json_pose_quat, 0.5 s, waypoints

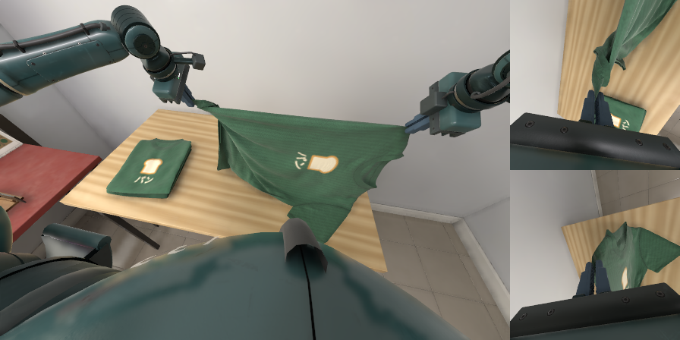R 538 -297 369, 49 1 -87, -87 -2 -49, 5. L 543 309 367, 49 0 -87, -87 -2 -49, 4. Base. Head 12 50. Camera 105 16 627, 63 13 -77, 21 -98 0
{"right": {"position": [0.538, -0.297, 0.369], "rotation": [0.181, -0.691, 0.678, -0.176], "gripper": 0.005}, "left": {"position": [0.543, 0.309, 0.367], "rotation": [0.177, -0.692, 0.677, -0.178], "gripper": 0.004}, "base": [0.000, 0.000, 0.000], "head": [0.210, 0.872]}

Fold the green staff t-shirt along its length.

{"right": {"position": [0.594, -0.297, 0.327], "rotation": [0.174, -0.691, 0.680, -0.172], "gripper": 0.007}, "left": {"position": [0.598, 0.312, 0.325], "rotation": [0.170, -0.693, 0.680, -0.170], "gripper": 0.006}, "head": [0.208, 0.869]}
